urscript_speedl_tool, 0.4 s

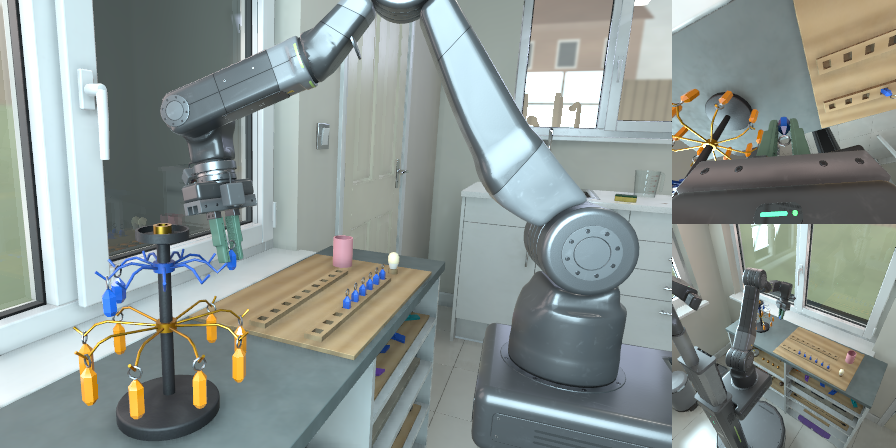R -169 205 748, 20 97 -16, 64 -1 77, 16. Base. Camera 381, 1 19 98, 100 -3 0

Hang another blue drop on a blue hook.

speedl(in_tool([0.026, -0.222, -0.078, 0.06, 0.00, 0.26]), a=5)
rq_move(254)
set_base([0.000, 0.000, 0.000])
